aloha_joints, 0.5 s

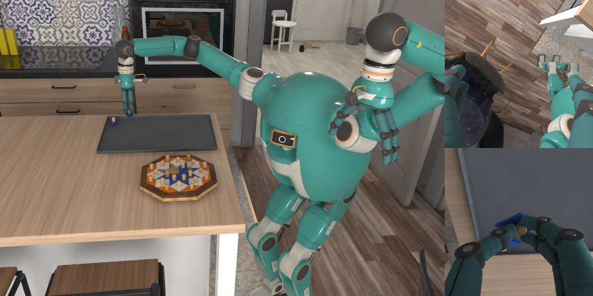R joints 107 104 -78 83 107 -92 -61, 472 -532 84, 3 5 -100, 43 90 6, 3, tips 0 -10 146, 12 11 147, -12 9 147. L joints 46 141 -2 88 140 -109 100, 336 425 321, 0 0 -100, 0 -100 0, 126, tips 0 75 145, 12 -74 147, -12 -74 147. Torso joints 396. Base. Camera 1018 845 702, -52 -70 -48, -81 58 3
[0.809, 2.463, -0.041, 1.544, 2.436, -1.907, 1.748, 1.00, 0.000, 0.075, 0.145, 0.012, -0.074, 0.147, -0.012, -0.074, 0.147, 1.864, 1.820, -1.370, 1.448, 1.874, -1.599, -1.058, 0.03, 0.000, -0.010, 0.146, 0.012, 0.011, 0.147, -0.012, 0.009, 0.147, 0.396, 0.000, 0.000, 0.000]

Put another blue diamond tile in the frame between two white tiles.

[0.809, 2.462, -0.043, 1.545, 2.435, -1.906, 1.748, 1.00, 0.000, 0.075, 0.145, 0.012, -0.074, 0.147, -0.012, -0.074, 0.147, 1.956, 1.728, -1.368, 1.725, 1.878, -1.585, -0.778, 0.00, 0.000, -0.008, 0.145, 0.012, 0.009, 0.147, -0.012, 0.007, 0.146, 0.397, 0.000, 0.000, 0.000]
